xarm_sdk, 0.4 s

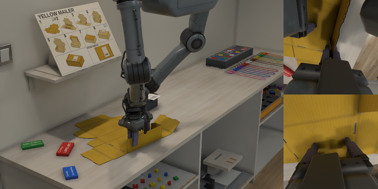R 256 -32 15, 0 0 -100, 0 -100 0, 93. L 184 79 45, 2 0 -100, -100 -1 -2, 14. Base. Camera -1129 1363 969, 65 -67 -35, -72 -70 -1
right.set_servo_cartesian([255.6, -31.9, 14.8, 180.0, -0.1, 0.0])
right.set_gripper_position(845)
left.set_servo_cartesian([184.5, 78.7, 45.2, -178.8, -0.3, -89.6])
left.set_gripper_position(123)
base.move(0.0, 0.0, 0.0)

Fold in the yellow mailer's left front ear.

right.set_servo_cartesian([252.2, -32.6, 7.0, 180.0, 0.0, 0.0])
right.set_gripper_position(846)
left.set_servo_cartesian([182.3, 79.4, 45.2, -179.3, -0.3, -89.6])
left.set_gripper_position(241)
base.move(-0.1, 0.0, 0.0)
